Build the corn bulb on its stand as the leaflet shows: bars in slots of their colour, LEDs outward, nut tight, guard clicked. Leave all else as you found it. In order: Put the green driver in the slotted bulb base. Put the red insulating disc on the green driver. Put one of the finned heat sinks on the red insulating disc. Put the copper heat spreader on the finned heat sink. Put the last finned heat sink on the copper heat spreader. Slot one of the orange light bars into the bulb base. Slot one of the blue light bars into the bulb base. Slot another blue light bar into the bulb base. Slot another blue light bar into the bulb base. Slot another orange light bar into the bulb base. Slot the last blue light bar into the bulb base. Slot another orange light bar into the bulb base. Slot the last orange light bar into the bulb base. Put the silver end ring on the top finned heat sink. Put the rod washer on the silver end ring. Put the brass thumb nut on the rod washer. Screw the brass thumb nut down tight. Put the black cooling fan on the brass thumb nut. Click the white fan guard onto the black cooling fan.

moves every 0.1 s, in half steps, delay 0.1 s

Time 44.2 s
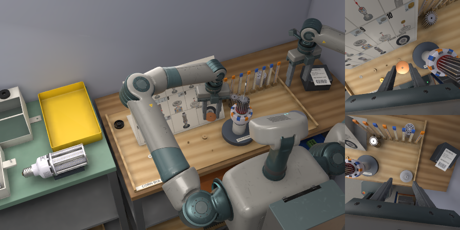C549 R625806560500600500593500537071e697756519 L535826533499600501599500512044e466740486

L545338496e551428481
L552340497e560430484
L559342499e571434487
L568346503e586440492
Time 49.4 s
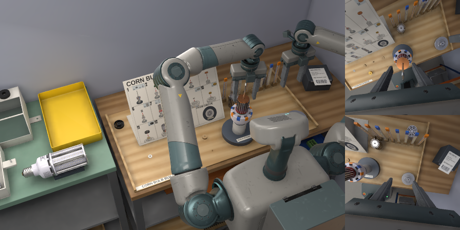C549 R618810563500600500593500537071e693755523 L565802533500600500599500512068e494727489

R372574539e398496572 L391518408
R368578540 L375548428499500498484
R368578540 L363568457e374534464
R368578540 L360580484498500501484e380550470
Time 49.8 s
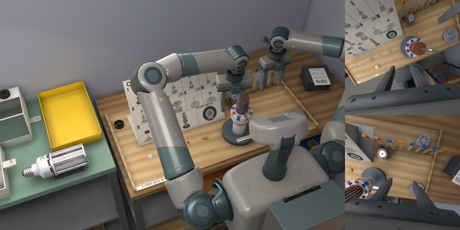C549 R598822569501600500593499537071e677753534 L549805520500600501599500512052e477724481

R368576540 L357582501498502501500e389558472
R374572538 L358586503e392564468
R380568534 L356586499e394566461
R401558527 L357586489e396566453
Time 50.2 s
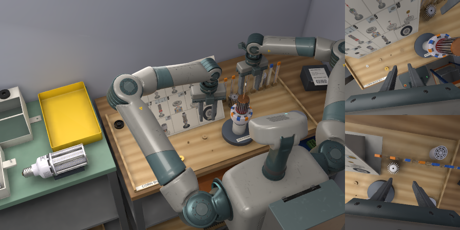C549 R577835576501600500593499537071e657756544 L526819520501600500599499512037e457732476

R430550519 L359586482e398566446
R459534509 L360586473e401566438
R482518504 L363588468e406566432
R494506500 L363588461e410566427
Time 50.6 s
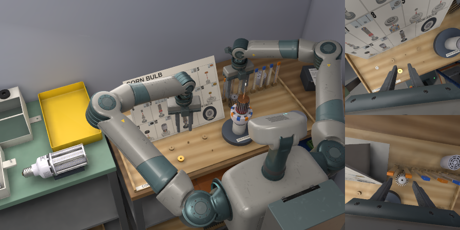C549 R565843579501600500593499537071e644761548 L503833517501600500599499511037e440743467

L364588459e415566421
L370584457e423564420
L378582456e434560423
L396572461
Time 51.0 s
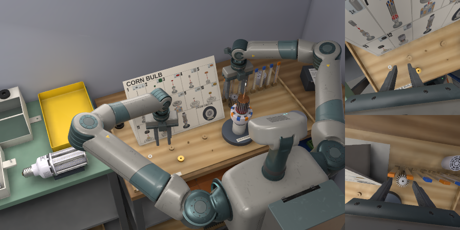C549 R565844579500600500593500537071e643761549 L481847511501600500599499512037e426753454

L422564469
L451546480
L475528489
hold
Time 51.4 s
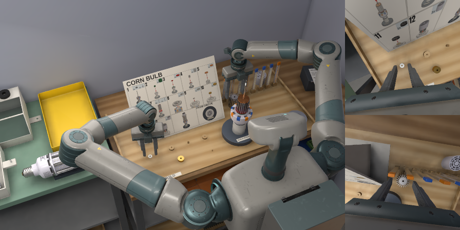C549 R565844579500600500593500537071e643761549 L468858506501600500599499511037e418761444

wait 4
L502498499
L504498501
hold
hold
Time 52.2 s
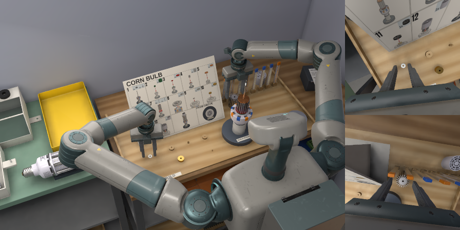C549 R565844579500600500593500537071e643761549 L468859506500600500599500512037e418762443

hold
hold
R502516499500502500500
R504530499
R504540499
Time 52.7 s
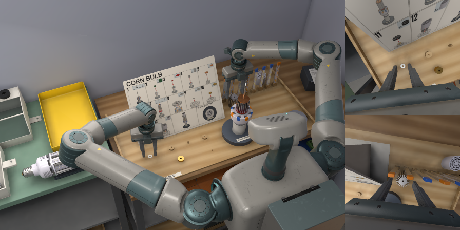C549 R565844579500600500593500537071e643761549 L468859506500600500599500512037e418762443

R504534499
R501522497
R501510497
hold
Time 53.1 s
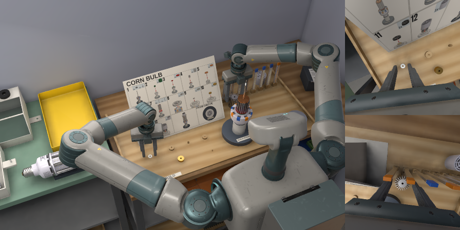C549 R565850579500600500593500536071e643765549 L468859506500600500599500512037e418762444

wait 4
R502498499
hold
hold
R502498499501500502470
hold
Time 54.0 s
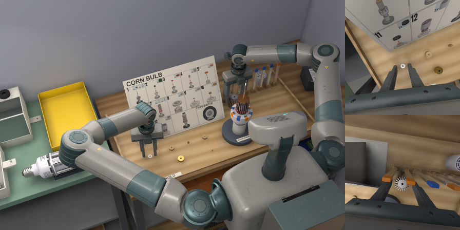C549 R565851579500600500593500536070e643765549 L468859506500600500599500512037e418762443

hold
R502498499500500500500
R501476496
R500438494
R498392488e499448490
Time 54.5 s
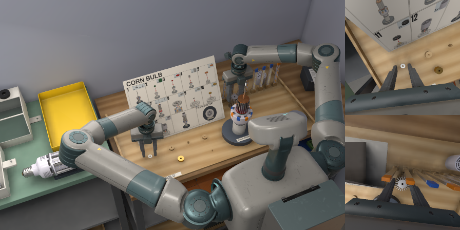C549 R565850579500600500593500536051e644765549 L468859506500600500599500512037e418762443

R496356482e499428484
R497336478e496420480
R494328477e492418477
R496326474e489418474
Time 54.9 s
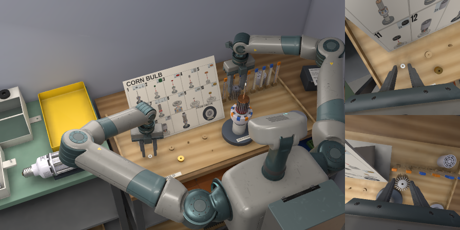C549 R565831577500600501593500536051e645755547 L468859506500600500599500512037e418762444

R497326472e487420473
R498324469e484420470
R499324466e481422468
R502330455e482422464
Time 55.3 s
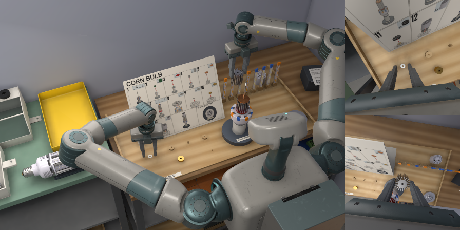C549 R564803573500600500593500536051e644741542 L468859506500600500599500512037e418762444

R503336438e487424460
R503352415e494426458
R504374385e504432456
R504400366498498501500e513438458
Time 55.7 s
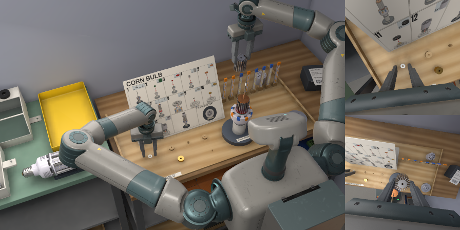C549 R564776565500600501593500536051e643728536 L468859506500600500599500512037e418762443

R505424357e516446459
R509454377e519462468
R515490411
R516518448
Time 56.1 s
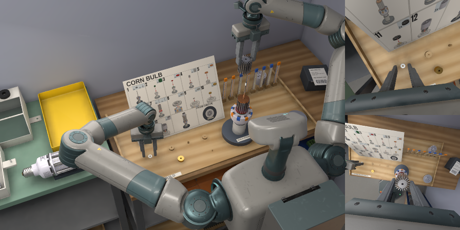C549 R565762543499600501593500537051e646718528 L468859506500600500599500512037e418762444

R511530477
R508526493
R503514497
hold
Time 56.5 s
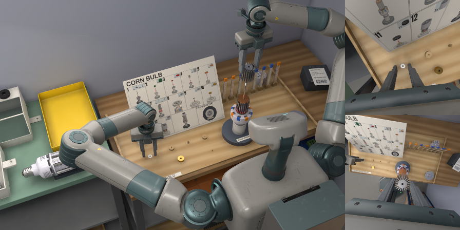C549 R567766537499600500593501537051e649719528 L468859506500600500599500512037e418762444

R501500497
hold
hold
hold
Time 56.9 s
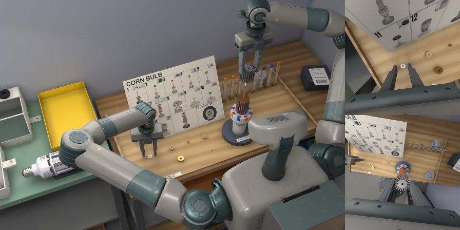C549 R567766537499600500593501537051e649720528 L468859506500600500599500512037e418762444

hold
R499498498501500497500
R500498500
R500502500
R500506500
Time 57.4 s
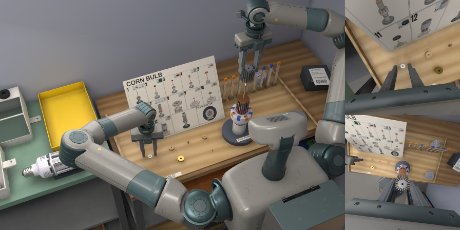C549 R567767537500600500593500537051e649719528 L468859506500600500599500512037e418762444

R501510497
R501512497
R501512497
R501510497
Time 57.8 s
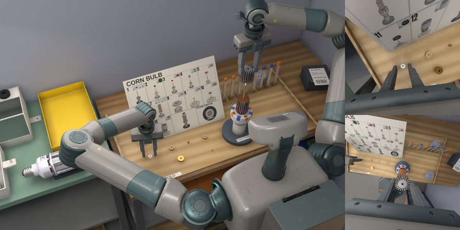C549 R566768537500600500593500537051e649720529 L468859506500600500599500512037e418762444

R501506497
hold
hold
hold
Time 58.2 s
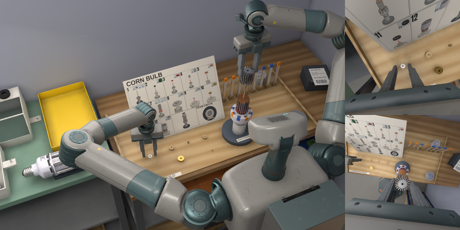C549 R566770537501600500593499537051e649721529 L468859506500600500599500512037e418762444

R501534497e503512508
R502570499e508526516
R504606499e510542524
R502616499e509548528
R501600497
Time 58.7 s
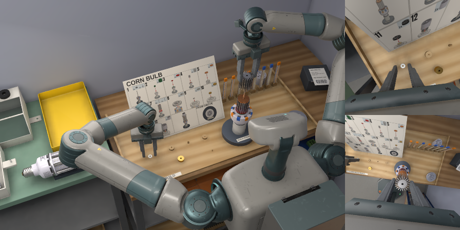C549 R566779537501600500593499537051e650724531 L468859506500600500599500512037e418762444

R501572497
R501538497
R503516497
hold
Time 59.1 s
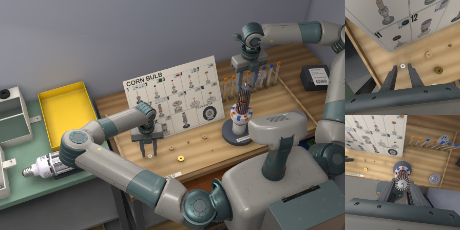C549 R567793537501600500593499537051e651730534 L468859506500600500599500512037e418762444

R501498497502500499500
hold
hold
R501500497500500500520
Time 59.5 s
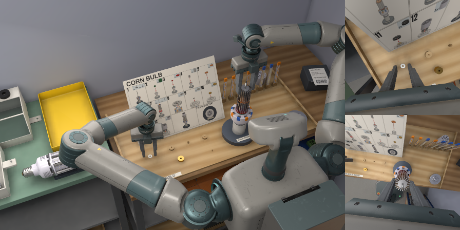C549 R567794537501600501593499537051e651730535 L468859506500600500599500512037e418762444

hold
hold
hold
R502482506
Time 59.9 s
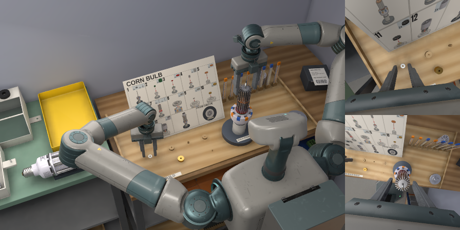C549 R567794537501600500593499537071e651730535 L468859506500600500599500512037e418762444

R501452516
R511436545
R529444581e509500497
R550476612e525522504
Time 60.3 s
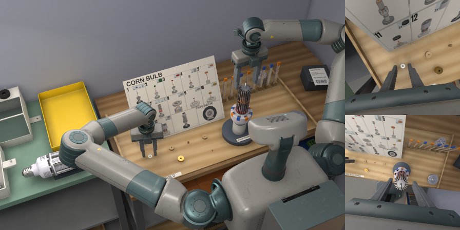C549 R567787541501600500593499537071e651729534 L468859506500600500599500512037e418762444

R570510633e535540511
R584536639502500499496e541554516
R592550636e543558515
R599556632502500499485e542558513
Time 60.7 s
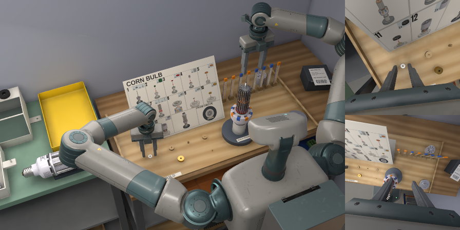C549 R577788562500600500593500537067e656734535 L468859506500600500599500512037e418762444

R602556628e540556512
R607558625502500499484e535554511
R610560621e530552509
R611562619502500499492e524550509
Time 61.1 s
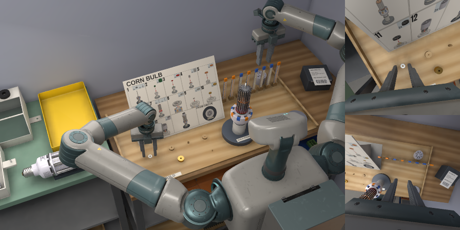C549 R594797583500600500593500537035e663743537 L468858506500600500599500512037e418762444

R614564616
R609570605
R602580590
R579582566
